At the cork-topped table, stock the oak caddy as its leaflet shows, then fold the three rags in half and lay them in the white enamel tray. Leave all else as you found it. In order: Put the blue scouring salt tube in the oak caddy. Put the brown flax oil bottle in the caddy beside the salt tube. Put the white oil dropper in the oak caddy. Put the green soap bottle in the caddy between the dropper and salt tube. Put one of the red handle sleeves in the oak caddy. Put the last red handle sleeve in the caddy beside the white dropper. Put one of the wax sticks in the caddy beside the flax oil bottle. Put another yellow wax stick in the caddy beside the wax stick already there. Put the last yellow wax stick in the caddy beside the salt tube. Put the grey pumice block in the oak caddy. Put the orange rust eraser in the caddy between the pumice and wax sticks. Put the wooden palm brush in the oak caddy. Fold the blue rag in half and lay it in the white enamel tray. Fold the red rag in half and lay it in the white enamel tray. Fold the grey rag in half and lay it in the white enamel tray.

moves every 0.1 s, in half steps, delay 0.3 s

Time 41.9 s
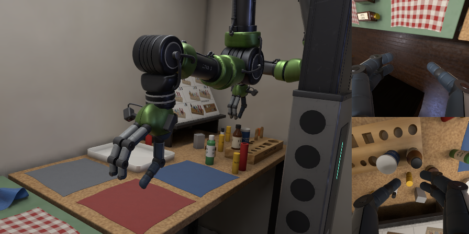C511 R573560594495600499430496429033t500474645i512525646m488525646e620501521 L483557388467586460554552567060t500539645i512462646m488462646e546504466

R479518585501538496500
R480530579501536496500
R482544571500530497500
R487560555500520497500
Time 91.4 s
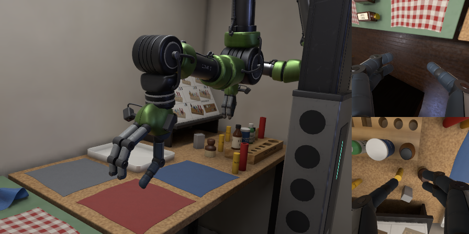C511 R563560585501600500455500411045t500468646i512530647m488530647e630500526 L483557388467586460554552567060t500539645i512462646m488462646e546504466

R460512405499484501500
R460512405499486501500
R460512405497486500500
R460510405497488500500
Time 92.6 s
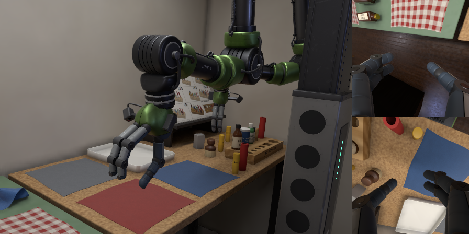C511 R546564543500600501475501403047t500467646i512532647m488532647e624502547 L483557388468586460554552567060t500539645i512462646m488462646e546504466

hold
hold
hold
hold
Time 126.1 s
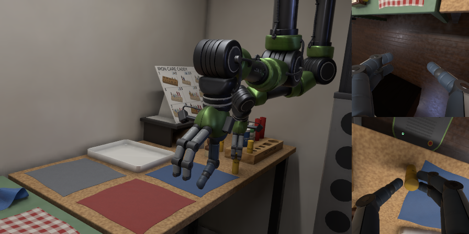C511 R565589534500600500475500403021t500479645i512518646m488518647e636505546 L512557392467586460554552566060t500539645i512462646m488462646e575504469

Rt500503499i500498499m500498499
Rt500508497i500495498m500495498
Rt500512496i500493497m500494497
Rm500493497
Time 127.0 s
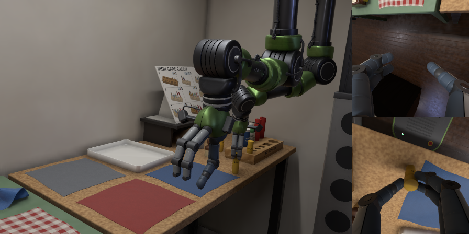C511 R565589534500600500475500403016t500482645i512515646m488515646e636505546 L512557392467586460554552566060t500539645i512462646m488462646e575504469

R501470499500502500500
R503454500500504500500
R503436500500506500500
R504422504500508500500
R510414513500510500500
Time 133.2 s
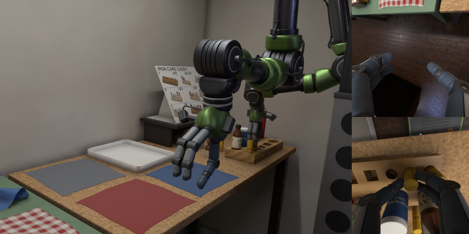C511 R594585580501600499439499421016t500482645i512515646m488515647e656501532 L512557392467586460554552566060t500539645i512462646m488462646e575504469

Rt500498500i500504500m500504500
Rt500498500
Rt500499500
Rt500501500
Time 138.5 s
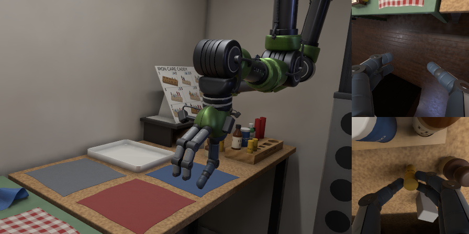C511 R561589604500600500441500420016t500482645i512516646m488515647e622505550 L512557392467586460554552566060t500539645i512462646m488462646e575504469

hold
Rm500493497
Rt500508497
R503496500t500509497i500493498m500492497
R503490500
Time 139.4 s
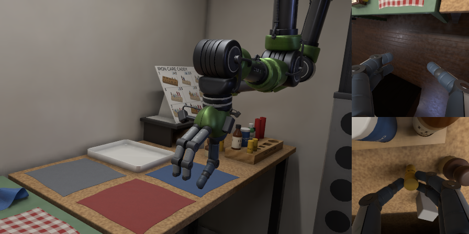C511 R561587605500600500441500420016t500482645i512516647m488515647e622505550 L512557392467586460554552566060t500539645i512462646m488462646e575504469

R506418503t500510496m500491497
R506410503
R507408504
R510410502500502500500
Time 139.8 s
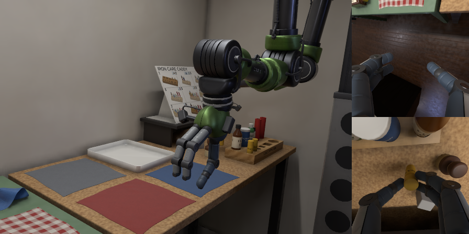C511 R561577605500600500441500420016t500483645i512516646m488515647e624505548 L512557392467586460554552566060t500539645i512462646m488462646e575504469

R518412499
R531418492
R547428485
R561444476
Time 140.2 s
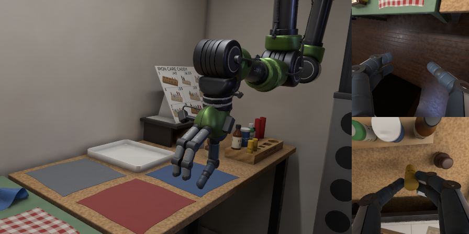C511 R563561605499600500440500420015t500483645i512516646m488515647e627505547 L512557392467586460554552566060t500539645i512462646m488462646e575504469

R572462468
R580478464499502499500
R584488463
R585494461
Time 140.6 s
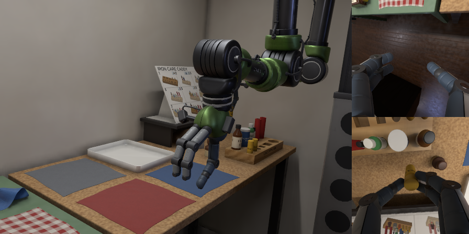C511 R571553603499600500440500420015t500483645i512516646m488515647e634505543 L512557392467586460554552566060t500539645i512462646m488462646e575504469

R585498461
R584500460
R581508463
R577522464
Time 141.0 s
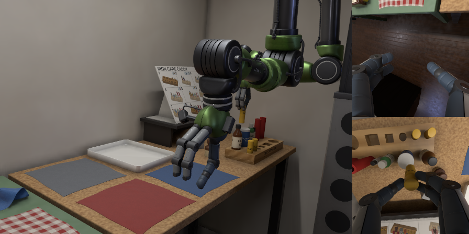C511 R585551596500600499439499421015t500483645i512516646m488515647e645504535 L512557392467586460554552566060t500539645i512462646m488462646e575504469

R565542469500502500500
R548562478
R530576488
R516586493
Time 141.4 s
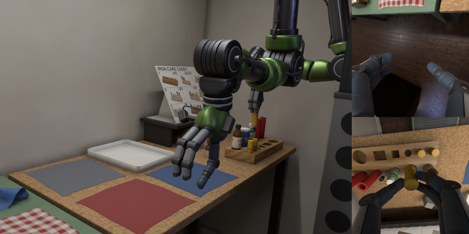C511 R597554591500600499439499421015t500483645i512516646m488515647e656500526 L512557392467586460554552566060t500539645i512462646m488462646e575504469

R506582497
R501574499
R500556500
R501538499
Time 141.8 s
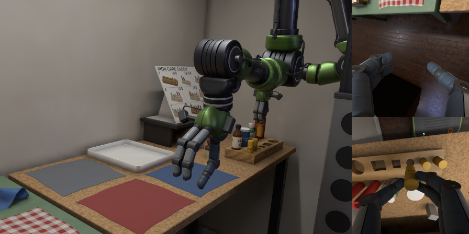C511 R601567589500600499439499421015t500483645i512516646m488515647e658499524 L512557392467586460554552566060t500539645i512462646m488462646e575504469

R501522499
hold
hold
R501502501
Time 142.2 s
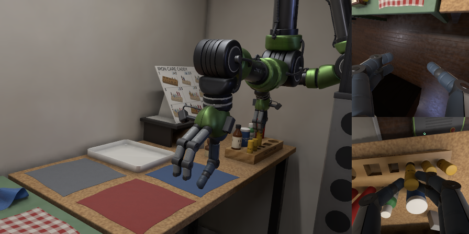C511 R601575589500600499439499421015t500483645i512516646m488515647e657499525 L512557392467586460554552566060t500539645i512462646m488462646e575504469

hold
R501500501499500501500
hold
hold
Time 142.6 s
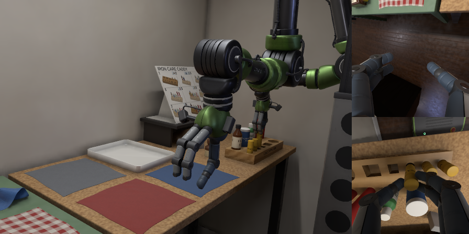C511 R601576589500600499439499421015t500483645i512516646m488515647e657499525 L512557392467586460554552566060t500539645i512462646m488462646e575504469

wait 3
R500502500
hold
R500504500
R501506499
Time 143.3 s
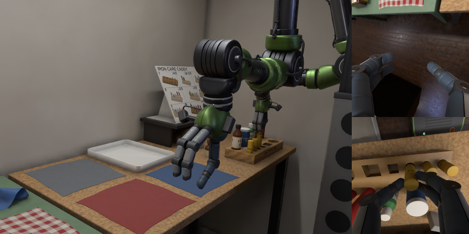C511 R601576589499600499439499421015t500483645i512516646m488515647e657499524 L512557392467586460554552566060t500539645i512462646m488462646e575504469

R501508499
R501508499
R500510500
R500512500
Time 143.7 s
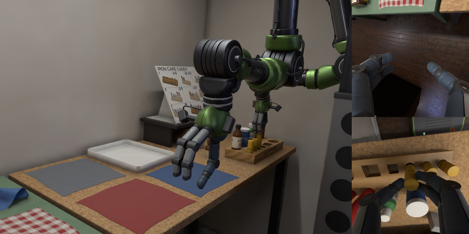C511 R601576589499600499439499421015t500483645i512516646m488515647e656500525 L512557392467586460554552566060t500539645i512462646m488462646e575504469

R500514500
R501514499
R501512499
R503512500
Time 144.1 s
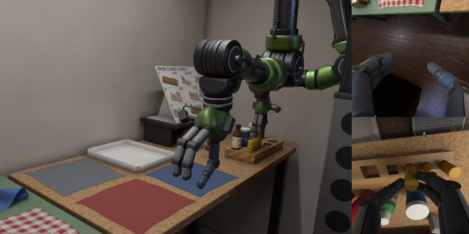C511 R601579589499600499439499421015t500483645i512516646m488515647e656500525 L512557392467586460554552566060t500539645i512462646m488462646e575504469

R501514501
R501514501
R500514500
R500512500
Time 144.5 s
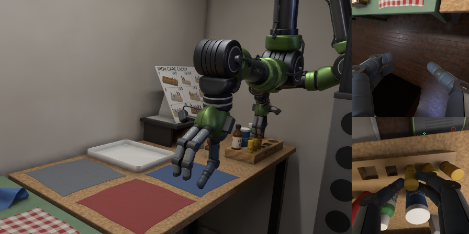C511 R601581589499600499439499421015t500483645i512516646m488515647e656500525 L512557392467586460554552566060t500539645i512462646m488462646e575504469

R500512500
R500512500
R501510499
R501508499
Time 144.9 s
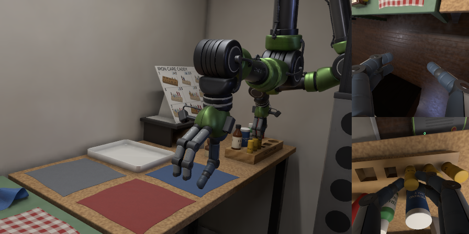C511 R601583589499600499439499421015t500483645i512516646m488515647e655500526 L512557392467586460554552566060t500539645i512462646m488462646e575504469

R501508499
hold
R500506500
hold
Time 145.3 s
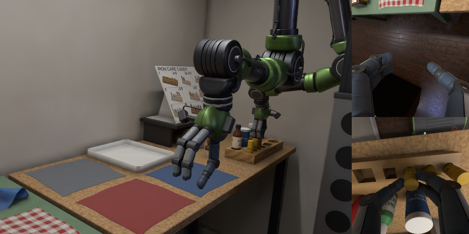C511 R601584589499600499439499421015t500483645i512516646m488515647e655500526 L512557392467586460554552566060t500539645i512462646m488462646e575504469

hold
hold
hold
R501502501t500504499i500496499m500495499
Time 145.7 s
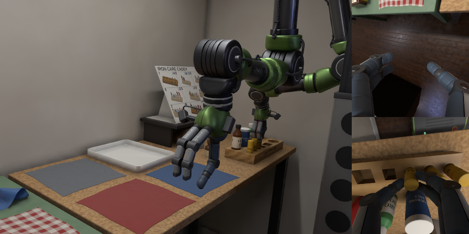C511 R601585589499600499439499421015t500483645i512516646m488515647e655500526 L512557392467586460554552566060t500539645i512462646m488462646e575504469

R503502503t500501500i500499500m500499500
Rt500499500i500502500m500502500
R503502503t500498500i500503500m500503500
Rt500497500i500504500m500504500
Rt500497500
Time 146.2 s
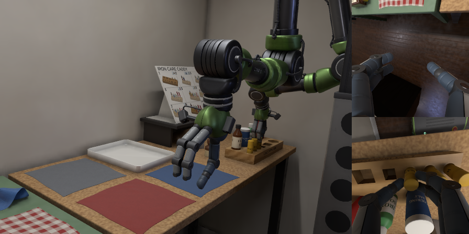C511 R601585589499600499439499421018t500481645i512518647m488516647e655500526 L512557392467586460554552566060t500539645i512462646m488462646e575504469

Rt500499500
hold
hold
R500494500
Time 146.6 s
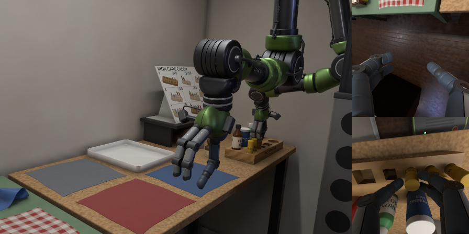C511 R601586589499600499439499421024t500479645i512521647m488519647e654500526 L512557392467586460554552566060t500539645i512462646m488462646e575504469

R500486500
R500470500
R501456499t500499500m500502500
R501436499
R500422500
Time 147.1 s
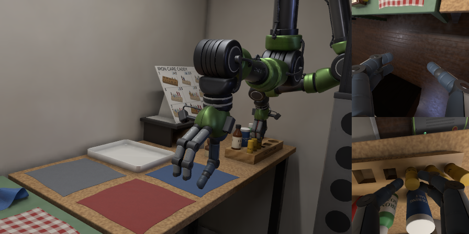C511 R601584590499600499439499421024t500479645i512521647m488520647e655500526 L512557392467586460554552566060t500539645i512462646m488462646e575504469

R497414503
R489414508
R470426521500504500500
R452442534500506500500t500497501i500502500m500502500
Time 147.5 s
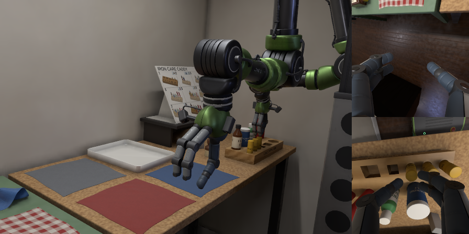C511 R601572590499600499439499421026t500478645i512521647m488521647e657499524 L512557392467586460554552566060t500539645i512462646m488462646e575504469

R436464543501510499500
R427482549501512499500t500496500i500504500m500504499
R423494550500514500500t500497500
R422498552500514500500t500497500i500503500m500503500
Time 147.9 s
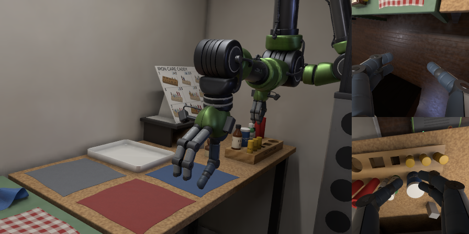C511 R596562593499600499437499422028t500477646i512522647m488522647e652501528 L512557392467586460554552566060t500539645i512462646m488462646e575504469

R422500549500516500500t500496500i500504500m500504500
R420502547500518500500t500496500i500504500m500504500
R420506542500518500500t500496500i500504500m500504500
R416508537500520500500t500497500i500503500m500503500
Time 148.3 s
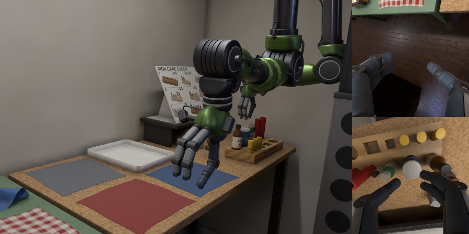C511 R583561601499600500431499427035t500473646i512526647m488526647e639505538 L512557392467586460554552566060t500539645i512462646m488462646e575504469

R415512530500520500500t500496500i500504500m500504500
R414516526500520500500i500504500m500504500
R415520519500518500500t500495500i500505500m500505500
R414522515500518500500
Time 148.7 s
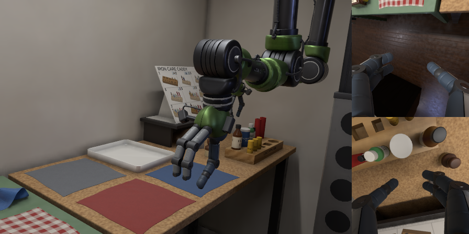C511 R570562608500600500424500435044t500469646i512530647m488530647e625505548 L512557392467586460554552566060t500539645i512462646m488462646e575504469

R415524511501516501500t500496500i500504500m500504500
R414526509501516501500t500497500i500503500m500503500
R417530506501514501500
R419536506500514500500
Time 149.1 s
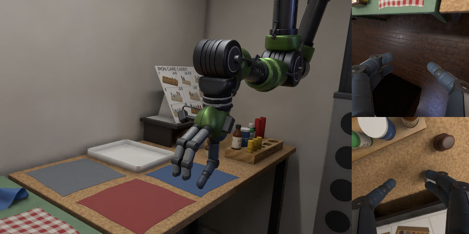C511 R555566611500600500417500444054t500464646i512535647m488535647e612502556 L512557392467586460554552566060t500539645i512462646m488462646e575504469

R431550506500510500500
R443562505500508500500
R465576504
R482582501
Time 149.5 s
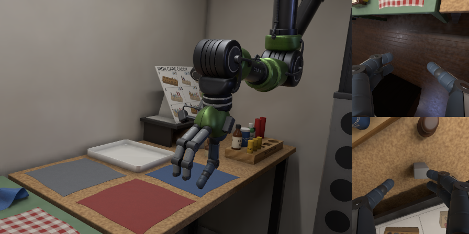C511 R541571612500600500413500451058t500462646i512537647m488537647e598497563 L512557392467586460554552566060t500539645i512462646m488462646e575504469

R496576499
R500564497
R503546497
R501530499
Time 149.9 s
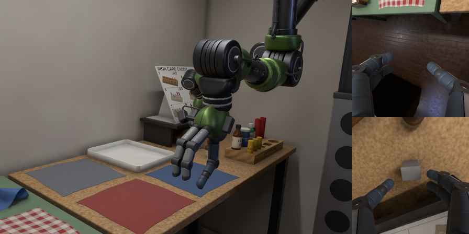C511 R535584613501600500412501453058t500462646i512537647m488537647e587491568 L512557392467586460554552566060t500539645i512462646m488462646e575504469

R503516500
hold
hold
Rt500504500i500496500m500496500
